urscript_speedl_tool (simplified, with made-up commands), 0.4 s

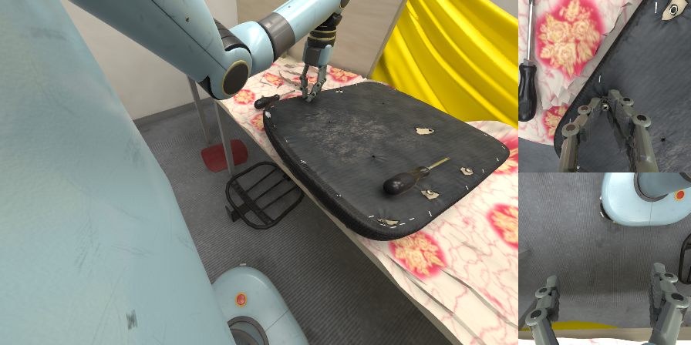R 253 361 -198, 0 100 0, -55 0 83, 104. L 158 280 539, 0 100 0, 82 0 -58, 9. Camera 1104, 0 78 62, 100 0 0

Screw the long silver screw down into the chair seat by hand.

right: speedl(in_tool([0.000, 0.000, 0.000, 0.00, 0.00, 0.00]), a=5)
right: rq_move(0)
left: speedl(in_tool([0.000, 0.000, 0.000, 0.00, 0.00, -1.09]), a=5)
left: rq_move(213)
